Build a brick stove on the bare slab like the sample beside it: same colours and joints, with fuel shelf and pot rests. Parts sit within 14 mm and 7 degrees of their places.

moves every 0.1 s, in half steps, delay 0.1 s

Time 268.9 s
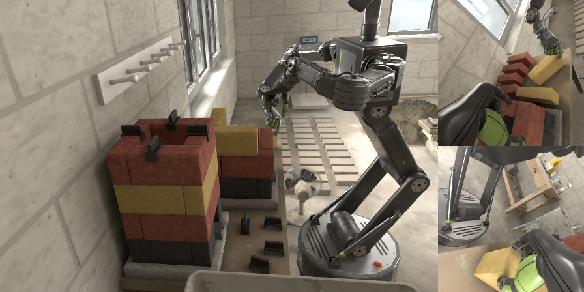C526 R557677654480597484559499419032t516515625i516579626m506545563r490543556l478542551e599588714 L549618570490599493558500419041t515492624i515415626m506457574r490460567l478461560e586573480

L479552587497500506500e438524584
L482552587497500506500
L480550586496500507500
L480552586496500507500
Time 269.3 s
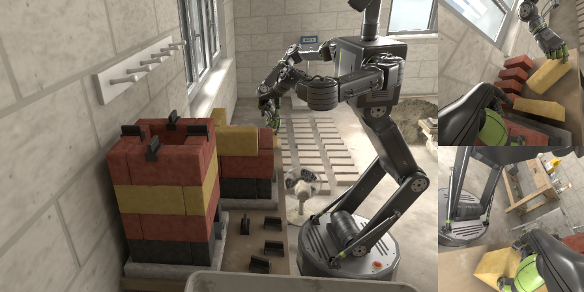C526 R557677654480597484559499419032t516515624i516578626m506545563r490543556l478542551e599588714 L544630590486598490558500418041t515492624i515415626m506457574r490460567l478461560e572579499

L480552586497500506500
L480552586497500506500
L479552584496500507500e484528597
L479554584e491526598
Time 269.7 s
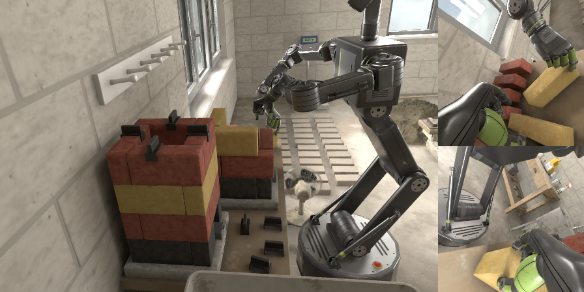C526 R557677654480597484559499419032t516515624i516578626m506545563r490543556l478542551e599588714 L539642610482597487558500418041t515492624i515415626m506457574r490460567l478461560e565587520

L480556580499502504500
L480560574499502504500e512552587
L483562566e525576575
L489552541e529574551
